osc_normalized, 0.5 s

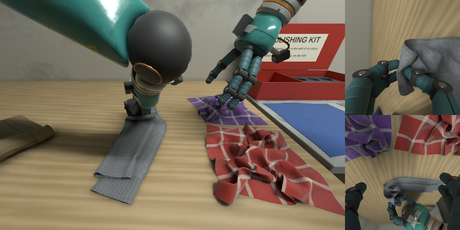R 484 -110 948, -1 47 -88, -100 0 1, 125, tips 0 -72 146, 12 71 146, -12 71 147. L 525 93 898, 72 34 -60, -55 -26 -80, 3, tips 0 9 144, 12 -12 146, -12 -11 146. Base. Head 0 33. Camera 197 0 1055, 84 0 -54, 0 -100 0

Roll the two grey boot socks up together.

[0.000, 0.000, 0.000, 0.000, 0.000, 0.000, -0.98, 0.000, 0.000, 0.000, 0.000, 0.000, 0.000, 0.000, 0.000, 0.000, -0.105, -0.042, -0.038, 0.058, -0.152, -0.136, 1.00, 0.000, 0.000, 0.000, 0.000, 0.000, 0.000, 0.000, 0.000, 0.000, 0.000, 0.000, 0.000, 0.000, 0.000]
